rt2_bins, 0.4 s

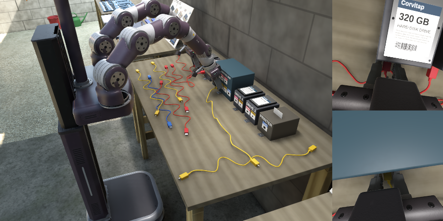R 614 8 53, 40 1 -92, 3 -100 0, 26. L 614 318 49, 30 0 -95, 1 -100 0, 26. Base. Camera 29 -1123 732, 21 81 -55, 96 -29 -6

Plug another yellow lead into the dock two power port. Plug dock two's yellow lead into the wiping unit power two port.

0 125 128 133 128 128 128 188 125 128 133 128 129 128 171 127 128 128
